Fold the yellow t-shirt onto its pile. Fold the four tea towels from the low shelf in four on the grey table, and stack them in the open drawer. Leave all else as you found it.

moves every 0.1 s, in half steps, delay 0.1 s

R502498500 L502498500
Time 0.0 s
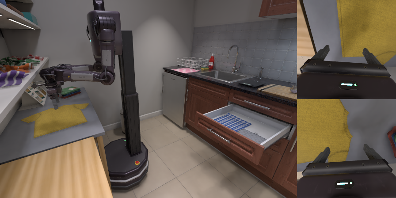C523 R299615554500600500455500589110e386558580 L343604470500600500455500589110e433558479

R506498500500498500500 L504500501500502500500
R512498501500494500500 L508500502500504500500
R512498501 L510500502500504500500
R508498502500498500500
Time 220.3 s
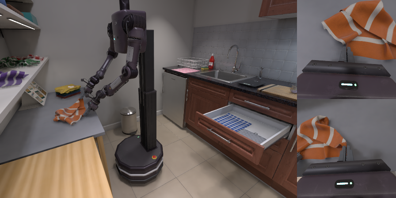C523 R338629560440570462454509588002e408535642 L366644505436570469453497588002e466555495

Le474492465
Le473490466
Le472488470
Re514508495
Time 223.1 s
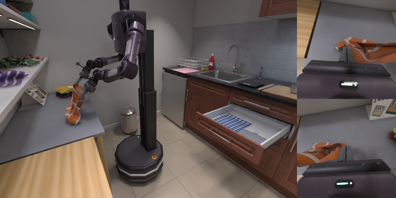C523 R340588548439571465454504588002e435544634 L372598491436571469453496588002e471542452

R496428476 L500420469
R496430476500498500500 L502420469
R496428476 L502420469
R496428476 L499420471
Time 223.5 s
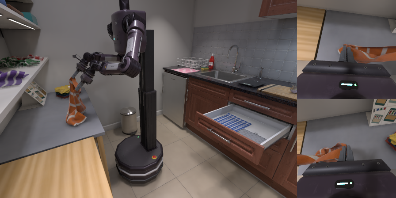C523 R339573543439571464453504588002e432547629 L372580484436571469453496588002e475537446

R496430476 L497422472
R494430476 L495422470
R490430475 L495422470
R488432474 L491420469500498500500
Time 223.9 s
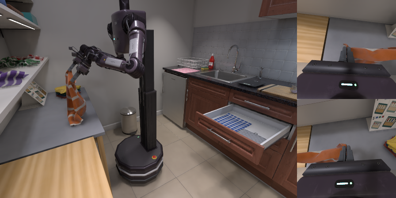C523 R337557538439571464453504588002e430553615 L371562477436571469453496588002e481540449

R488432474 L487420470
R486430474 L487420470
R486432474 L487424470
R486436476 L485426471
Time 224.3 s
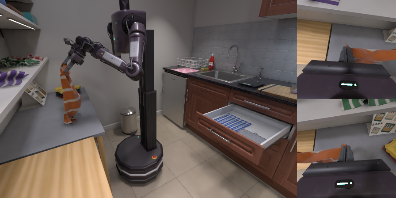C523 R334542531439571464453504588002e424556596 L369545470437571469453496588002e478546458

R487442478 L484430473
R488448481500498502500 L487440478
R492456483 L490450483
R493462486 L491458485500498502500
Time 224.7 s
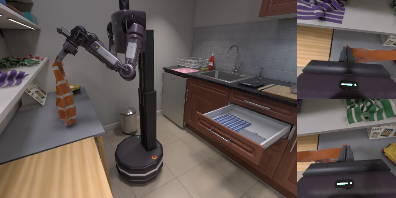C523 R331529526439571464452504588002e414554584 L365530464437571469453496588002e467548464

R494470490 L495468488
R498480493 L496476493e476500513
R499488498 L499486496e484502513
L502494500e492500506
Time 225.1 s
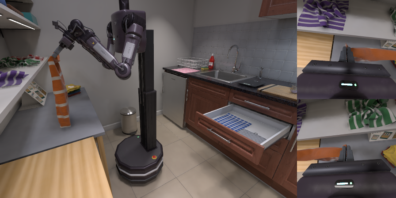C523 R329523523439570464452504588002e409552579 L363523461437571469452496588002e461547465

hold
R504498501
hold
hold
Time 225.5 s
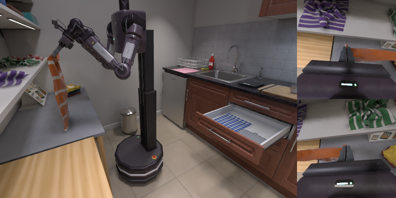C523 R329522523439570464452504588002e408552578 L363522461437571468452496588002e461547466

R501500502 L501498502
hold
L501498502
hold
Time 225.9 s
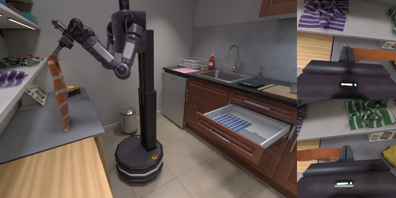C523 R329522523439570464452504588002e409552578 L363522461437571468452496588002e461547466

hold
hold
B496500500
B486500499
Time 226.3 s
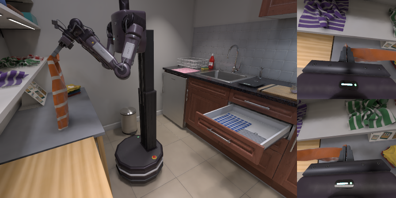C523 R329522523439570464452504588002e409552578 L363522461437571468452496588002e461547466

R505496503500500500500 B473500498
B460500496
R516492510 B450501496
B443501495
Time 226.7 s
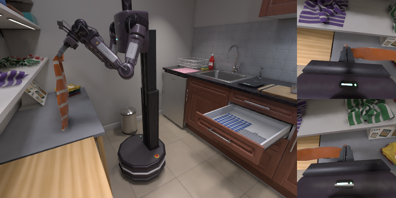C523 R337523529439571464453504588002e419552584 L371523466437571469453496588002e470547470

L503498503 B441501495
B441501495
B445501496
B451501496
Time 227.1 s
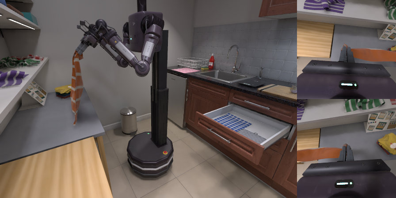C523 R362522544438570465454504589002e442552596 L395522481436570470454496589002e491547483

B460501496
B471500497
B484500499
hold
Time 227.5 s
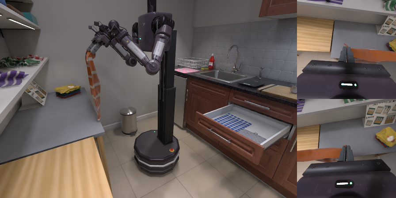C523 R378522554438570466455504589002e458552605 L410522490435570470455496589002e507547492

hold
hold
hold
hold
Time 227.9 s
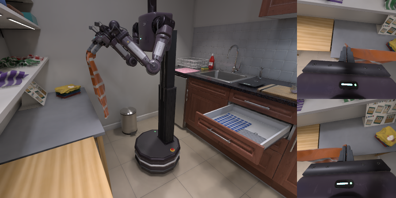C523 R377523553438571466455504589002e459552606 L409523490436571471455496589002e508547492

hold
hold
hold
hold
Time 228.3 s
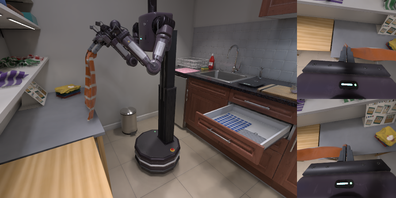C523 R379522554438570466455504589002e460552606 L411522491435570470455496589002e508547492

R498500500
hold
hold
hold
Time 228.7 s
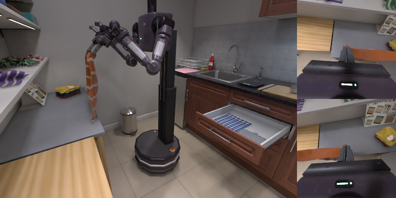C523 R378522554438571466455504589002e460552606 L410522490436571471455496589002e508547492

hold
hold
hold
hold
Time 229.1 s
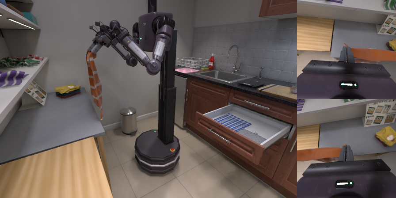C523 R379522554438571466455504589002e460552606 L410522491436571471455496589002e508547492

R503498503
hold
hold
hold
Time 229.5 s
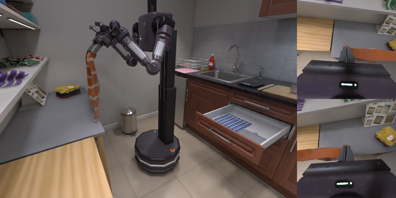C523 R378522554438571466455504589002e460552606 L410522491436571471455496589002e508547492

hold
hold
hold
hold
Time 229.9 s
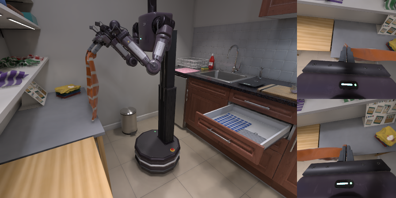C523 R378522554438571466455504589002e460552606 L410522490436571471455496589002e508547492

hold
hold
hold
hold
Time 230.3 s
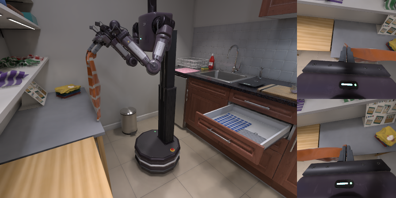C523 R378522554438571466455504589002e460552606 L410522491436571471455496589002e508547492

hold
hold
hold
hold
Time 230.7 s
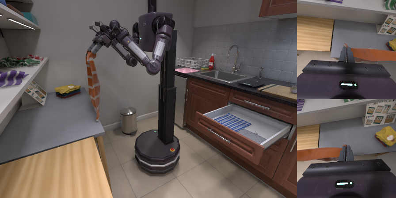C523 R378522554438571466455504589002e460552606 L410522491436571471455496589002e508547492

hold
hold
hold
hold
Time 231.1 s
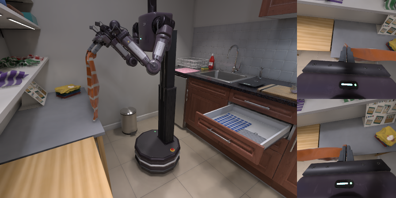C523 R378522554438571466455504589002e460552606 L410522491436571471455496589002e508547492

hold
hold
hold
hold
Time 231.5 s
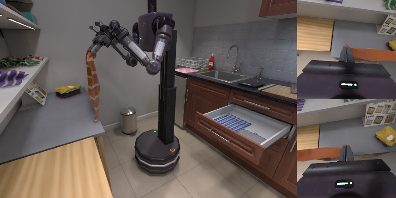C523 R378522554438571466455504589002e460552606 L410522491436571471455496589002e508547492

hold
hold
hold
hold
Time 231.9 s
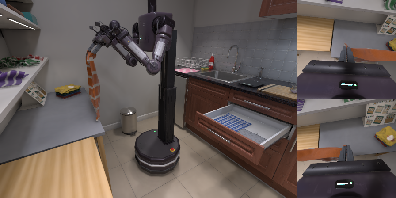C523 R378522554438571466455504589002e460552606 L410522491436571471455496589002e508547492

hold
hold
hold
hold
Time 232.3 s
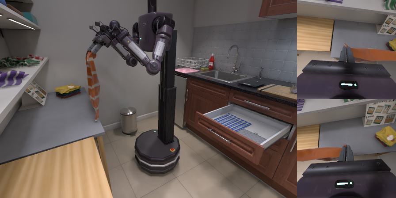C523 R378522554438571466455504589002e460552606 L410522491436571471455496589002e508547492

hold
hold
hold
B499500500
B490500500
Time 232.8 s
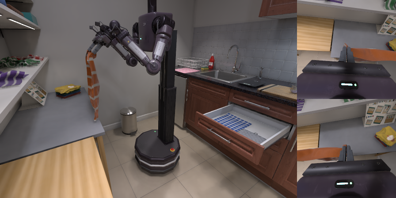C523 R378522554438571466455504589002e460552606 L410522491436571471455496589002e508547492

B477500500
B468500500
B470500500
B483500500
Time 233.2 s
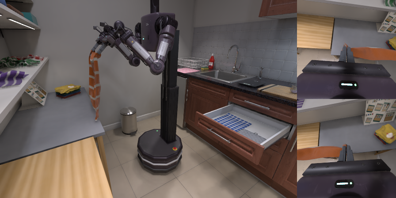C523 R387522559438571466455504589002e468552610 L419522495436571471455496589002e516547495

hold
hold
hold
hold
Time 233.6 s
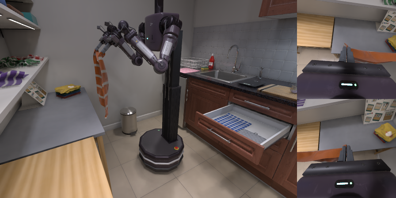C523 R390523560438571466455504589002e471552612 L421523496436571471455496589002e519547498

hold
hold
hold
hold
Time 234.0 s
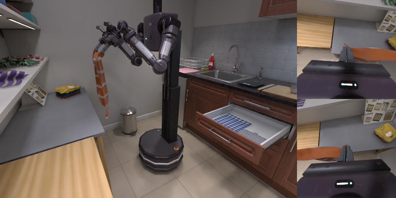C523 R391522560438570466455504589002e471552611 L422522497435570470455496589002e519547497

hold
R496502499 L496502499
hold
hold
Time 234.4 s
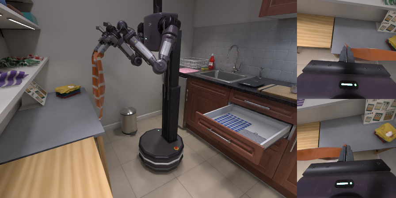C523 R389523560438571466455504589002e471552612 L421523496436571471455496589002e519547498

R506506501 L507506504
R502522500 L502522500
R496538499 L498538500
R494548499500498500500 L498546500
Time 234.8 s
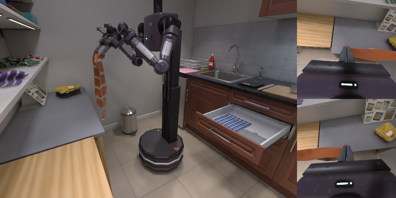C523 R390526560438570466455504589002e472553613 L422526496435570471455496589002e521547498

R495550497 L498548500500498500500
R497548497 L500548502
R498542500 L500542502
R500534500 L500534500
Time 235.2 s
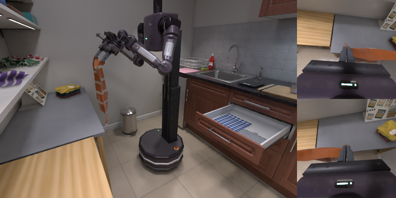C523 R388537559438571466454503589002e475554622 L421537496436571470454496589002e528549498

R500520500 L502520500
R500506500500498500500
R502498500 L502500500500500498500
hold
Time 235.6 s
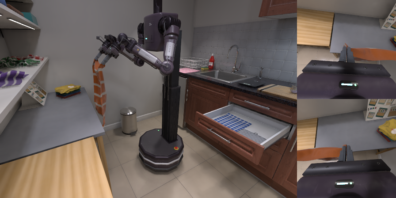C523 R388541558439571465453504588002e476555625 L421541496436571470454496589002e531550498

hold
hold
hold
L503496503
